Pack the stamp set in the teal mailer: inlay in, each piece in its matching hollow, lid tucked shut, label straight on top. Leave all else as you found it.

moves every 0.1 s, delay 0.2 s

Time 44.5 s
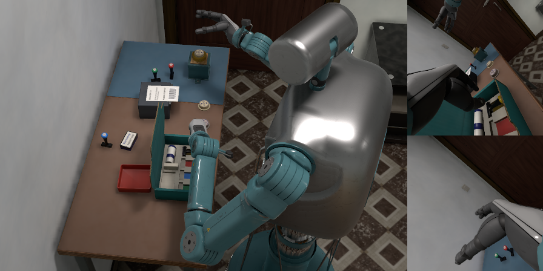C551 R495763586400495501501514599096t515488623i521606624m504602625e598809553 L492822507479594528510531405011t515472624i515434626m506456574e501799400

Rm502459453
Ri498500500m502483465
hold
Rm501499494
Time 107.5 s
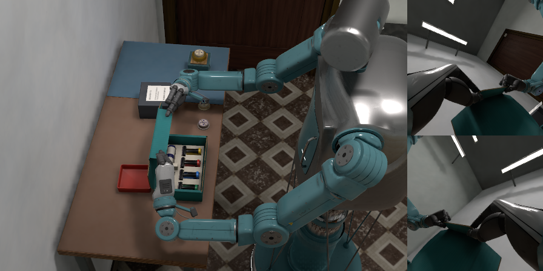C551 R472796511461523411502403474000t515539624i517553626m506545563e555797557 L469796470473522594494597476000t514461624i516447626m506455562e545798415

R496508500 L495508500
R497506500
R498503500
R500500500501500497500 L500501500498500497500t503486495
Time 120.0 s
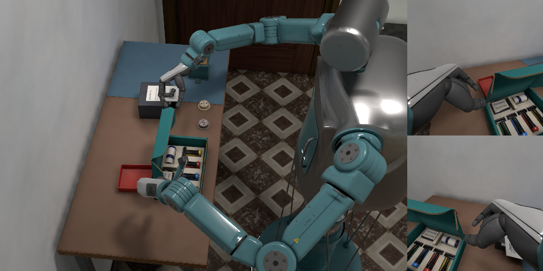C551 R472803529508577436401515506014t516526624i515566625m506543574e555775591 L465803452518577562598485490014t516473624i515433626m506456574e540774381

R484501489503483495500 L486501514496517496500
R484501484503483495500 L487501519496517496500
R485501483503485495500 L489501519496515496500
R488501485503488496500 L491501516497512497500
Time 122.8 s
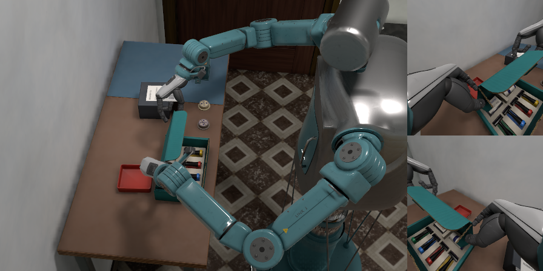C551 R476805516507586450402497481013t515527624i515568626m506543574e554777588 L471805464515587548593504463014t515474624i515433626m506456574e540776384

R513507498501500513500 L513508499502500513500
R509505498501500510500 L510506500501500510500
R505504499501500506500 Lt502501501
Rt503499500 L501502501500500502500
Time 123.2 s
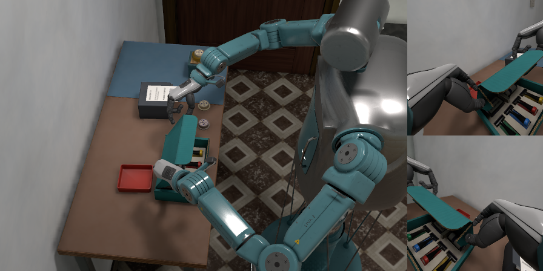C551 R481807515490587452404478481013t515527624i515568626m506543574e562781592 L476807463498587549590523463014t515473624i515433626m506456574e548780378

R500501499
hold
L500502500
R502502499500500503500t502499501 L502503500500500503500
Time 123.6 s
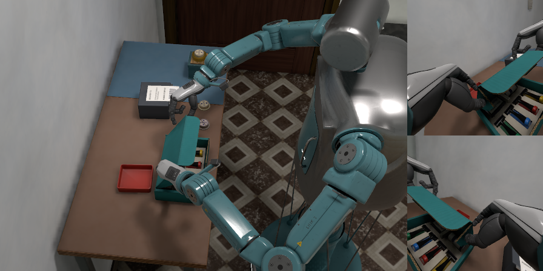C551 R481808515488587452405476481014t515527624i515568626m506543574e563782593 L476808464497587550590524463015t515474625i515433626m506456574e549780377

R504504499500500506500 L504504500501500506500
R508506498501500509500 L507507499501500509500
R509508498501500512500 L509509499501499511500t502500500
R510509498501500513500 L510509499501499513500
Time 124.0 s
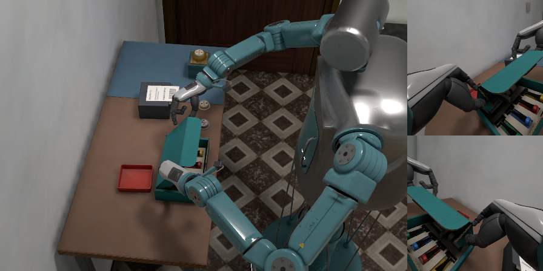C551 R483809515481586452407469481014t515526625i515568626m506543574e566784593 L478809463490586550587532463015t515474625i515433626m506456574e552782376

R509510499502500513500 L509510500502500513500
R509511499502500513500 L508511500502500513500
R508511498501500513500 L508511500501500513500
R506509499501501511500t501500500 L506509500501500511500
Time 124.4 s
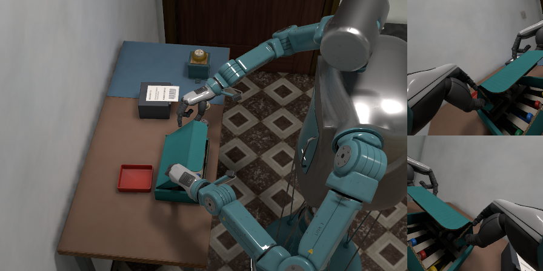C551 R487812515465582454415452479014t516526625i515568626m506543574e576791593 L482812463474581552580549464015t516474625i515433626m506456574e561788375

R504508499501501508500 L504508500501500508500
R502505499500500505500
R500503500500500502500 L499503500500499501500
Lt501499500
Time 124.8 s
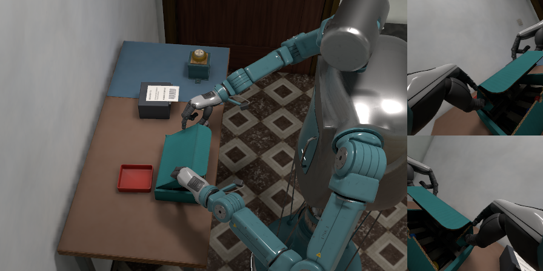C551 R489814514455577454421442479014t515526625i515568626m506543574e583796590 L484815463465577553573558465015t515474625i515433626m506456574e568793376

hold
R499502501 L499502500499500500500
R500500508500502502500 L501503499496504500500
R503498514500504504500 L503503499493508499500
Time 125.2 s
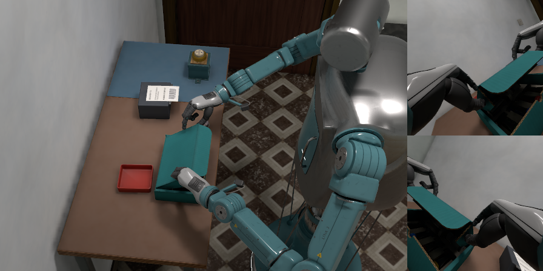C551 R489815514455577454421442479014t515526624i515568626m506543574e583796590 L484815463464577553573558465015t515474625i515433626m506456574e568793376

R514494513500506506500 L504504498492510496500
R526490508500508507500t499500500e540514491 L504505497491510493500
R534488501499509508500 L504506497492509490500
R535488494499509509500 L503507497494507487500t500501500i500503499
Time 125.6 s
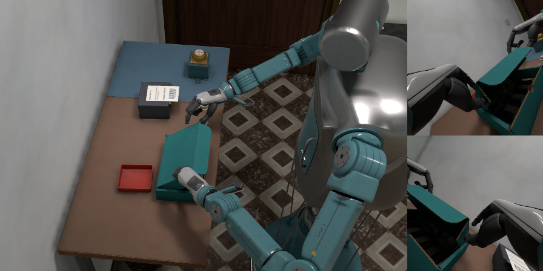C551 R494812519446573458425436486014t516526625i515568626m506543574e594800589 L486816462475584548570550449015t516473625i515431626m506456574e559781370

R526492482499509509500 L501507497495506487500t499501500
R515496470500510510500 L501506498496505489500i500504499
R505498461500510510500 Li500505499
R499500458500509508500
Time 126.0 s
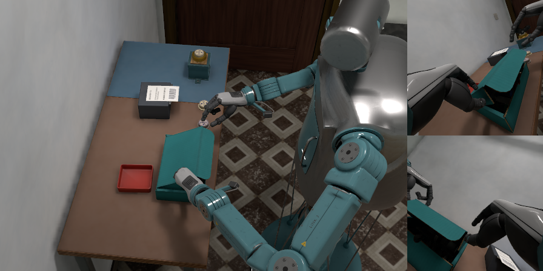C551 R505808513431564466433426497014t515526625i515568626m506543574e614810569 L487819461494590543572534439016t516474625i515431626m506456574e550770369

R496501460499507502500 L501501499499500499500i500505499
R494502464499506496500e497502449
R492502473499504490500e484503474 Li500505499
R493502482498502485500e473505495
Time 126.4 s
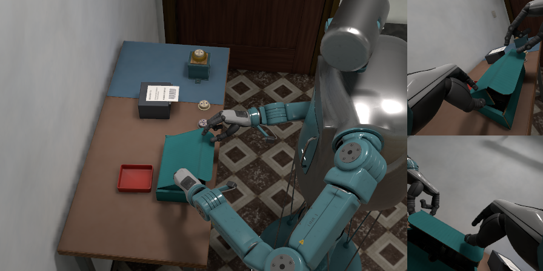C551 R504808496425561474436423505014t515526625i515568626m506543574e619814539 L488819461496591542572532438015t515474625i515432625m506456574e549769369

R494503487498501483500e467505506
R494504489499500483500e465503507
R494503490499500485500e467501505 L500501500
R496502492499500488500e472500504
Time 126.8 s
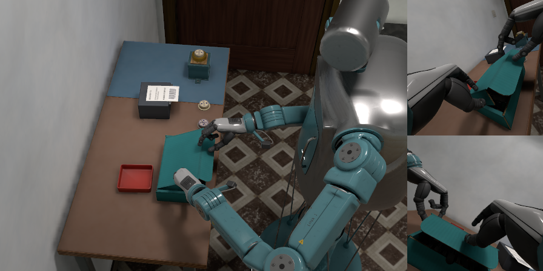C551 R502810490440576474420440508014t515526625i515568626m506543574e606815539 L488819461497591542572531438015t515474625i515433625m506456574e549769369

R498501496500500493500e483500502
hold
hold
Li501503500
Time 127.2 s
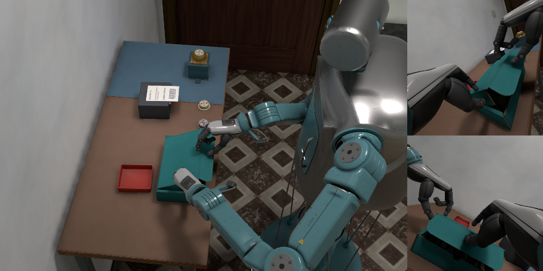C551 R501811488449582474414450508014t515526625i515568626m506543574e599815539 L488819461497591542572532438014t515474625i515433625m506456574e549769369

hold
R499501500499499497500e494500503
R499502500498499493500e484499509
R498504501498499489500e475498512
R497505501498498487500e471496512
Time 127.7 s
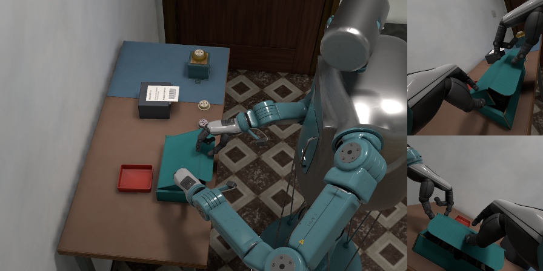C551 R501811488454584472412454508014t515526625i515568626m506543574e595815541 L488819461496591542572532439015t515474625i516433626m506456574e549769369

R497504501498498487500e471495512 L500496499499503501500
R497503502499498488500e474494512 L499488497496507503500e494485498
R498503501499499491500e481495509 L494484501493511505500e487483502
L486486509491513506500i500498500
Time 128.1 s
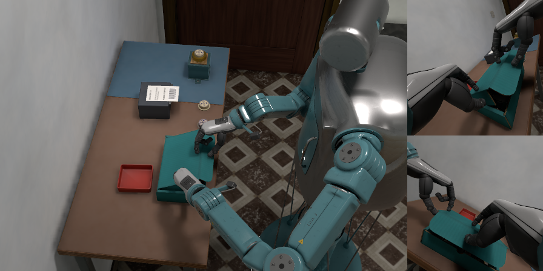C551 R500813488471590469404471506014t515526625i515568626m506543574e584813546 L488817460497592540569531434013t515474625i516435625m506456574e548767369

L480492517491515507500i499497500
L477495520491515507500
L477498522491515507500
L478500523490515507500
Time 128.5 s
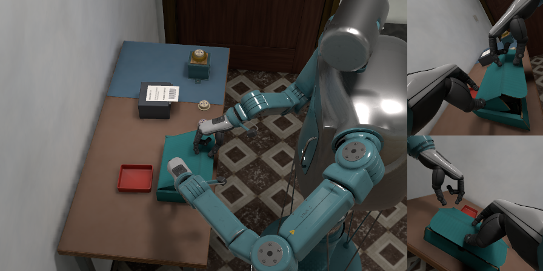C551 R500814488474591469403475506014t516526625i515568626m506543574e581813547 L480813465495596528550527418014t515474625i515433625m506456574e538764377

Rt499501500 L479503524490515507500
L481506525490515508500
L483509526491515508500
Rt499501499 L485511526491515507500
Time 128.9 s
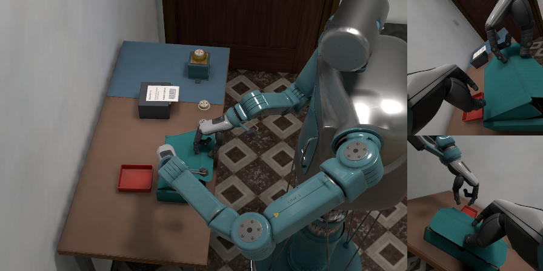C551 R500814488474591469403475506014t515526625i515568626m506543574e581813547 L471814475490598516528518406015t515474625i515433625m506456574e528764392

L486513526490514507500
L485513526490514508500
L488518522492512506500
Ri500500499 L494526514495508504500
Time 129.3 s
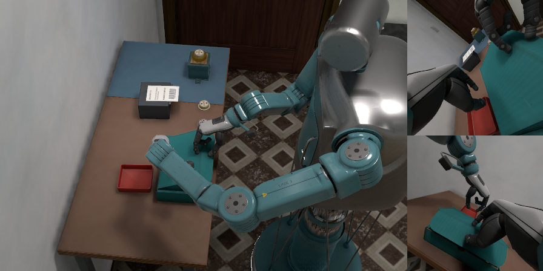C551 R500814488474591469403475506014t515526624i515568626m506543574e581813547 L464820486482598505505506400015t515474625i515433625m506456574e522764411

R500500500 L499528506497504502500
Rt499500500 L502523501
R500501500500500503500i500499500e501500506 L503515500500500501500
R500502500501500508500t501504499i501495499m500500499e502499515
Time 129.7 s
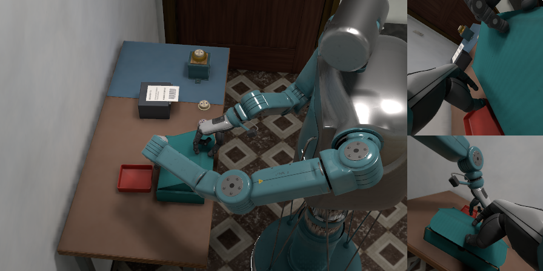C551 R500814488474591469403475506013t515527624i515567625m506543574e581813547 L463830490480598501497500400015t515474625i515433625m506456574e522768421

R500503500502500512500t501508498i501491498m500500497e503499520
R500504500502501514500e504498521
R499505500502501514500t500504500i500498500m500500497e506499517
R499505500502500513500i500498500m500500497
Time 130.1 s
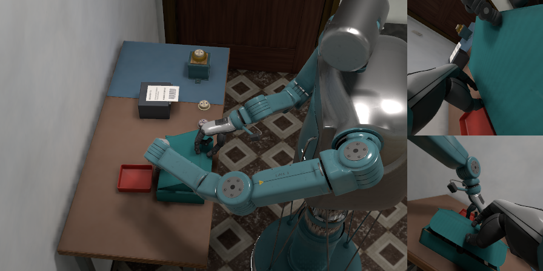C551 R500814488460587471409460507008t516530623i516563624m507543572e583812554 L463832490479598501497501400015t515474625i515433625m506456574e523769421

R498505500501500510500t500503500m500500497
R496506500501500508500t500504500i500497500m500500497
R494505501501500505500t500503500i500499500
R493505501t500502500i500501501m500501498
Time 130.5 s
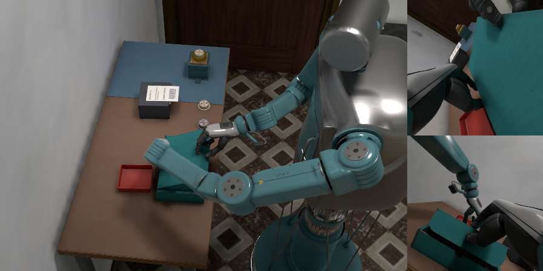C551 R499816488447580472416446506007t516530624i516560624m507543568e586813557 L463832490479598501497501400015t514474624i515433625m506456574e523769421

R492504501500500499500t500501500i500503501m500501500 Lt502500500
R493503501500500498500m500500502
R494502501500500498500t499501500i499502500m500500503 Lt503500500
Rt499498500i499505500m500500504
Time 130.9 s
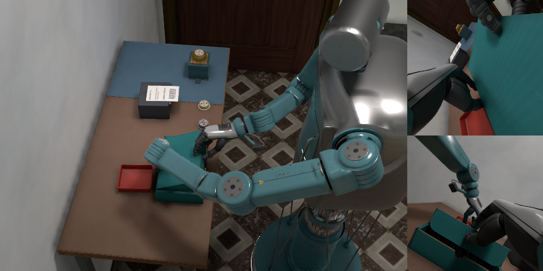C551 R497817488447580472416446505009t516528624i516562625m507544567e585812557 L463832489479598501497501400015t513474624i515433625m506456574e523769421

R497502501500501499500t498498500m499501504
Lt504499500
Rm500500502
hold
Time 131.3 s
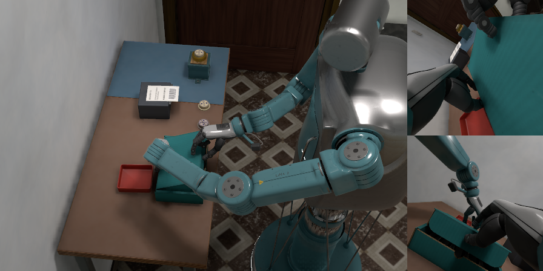C551 R497817488448581472415447506016t516525625i515567625m506544572e585812557 L463832489479598501497501400015t514474624i515433625m506456574e523769421

Rt498502499m500500501 Lt505500500i501499501
Rm500500501
R497502501t498503499
R496502501 L502501501
